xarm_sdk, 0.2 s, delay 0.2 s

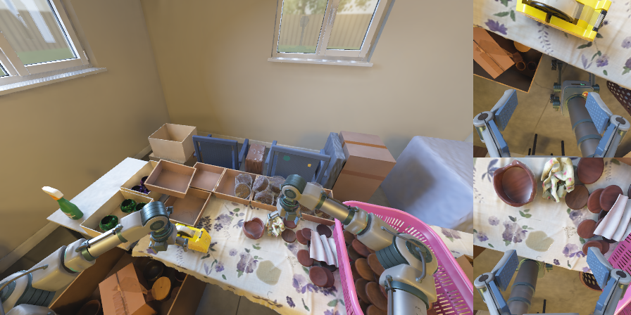R 524 -214 943, 0 0 -100, 0 -100 0, 96. L 450 227 921, 0 0 -100, 0 -100 0, 96. Base. Head -3 37. Camera 143 -1 1591, 79 -4 -61, -5 -100 0
right.set_servo_cartesian([523.6, -214.2, 943.4, 179.8, 0.2, 0.0])
right.set_gripper_position(850)
left.set_servo_cartesian([450.0, 226.7, 920.6, 179.9, 0.2, 0.0])
left.set_gripper_position(850)
base.move(0.0, 0.0, 0.0)
head.move(-2.9, 37.4)

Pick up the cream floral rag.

right.set_servo_cartesian([522.0, -215.5, 943.9, 180.0, 0.0, 0.0])
left.set_servo_cartesian([448.5, 225.3, 921.7, 180.0, 0.0, 0.0])
base.move(11.4, 2.9, -0.2)
